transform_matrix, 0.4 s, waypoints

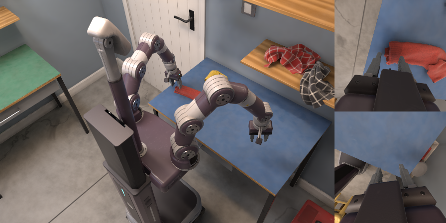R 378 -361 952, 14 1 -99, 63 -78 8, 50. L 491 292 804, 11 -9 -99, 20 -97 11, 49. Base. Camera -384 -659 2066, 41 51 -76, 70 -71 -9
right matrix: 0.768 0.626 0.138 0.378 0.631 -0.776 0.006 -0.361 0.110 0.082 -0.990 0.952; gripper: 0.050
left matrix: 0.974 0.197 0.115 0.491 0.208 -0.974 -0.093 0.292 0.093 0.114 -0.989 0.804; gripper: 0.049
base: 0.000 0.000 0.000

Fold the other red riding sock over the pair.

right matrix: 0.768 0.626 0.138 0.378 0.631 -0.776 0.006 -0.362 0.111 0.082 -0.990 0.952
left matrix: 0.972 0.200 0.120 0.490 0.211 -0.973 -0.089 0.291 0.099 0.112 -0.989 0.801
